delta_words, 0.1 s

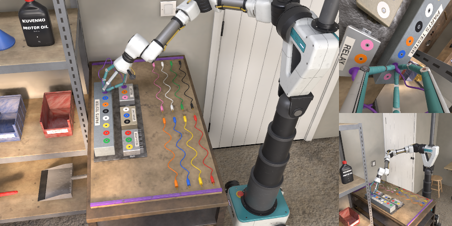R -285 1139 1328, -56 83 -7, -82 -56 -13, 11, tips 0 -8 197, 10 9 199, -10 9 199. Base. Camera 1229, 1 70 72, 100 -2 0

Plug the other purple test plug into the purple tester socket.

R up 9 away 1 tipaway 0 open 2t500499500i500501500m500500500 B500500500
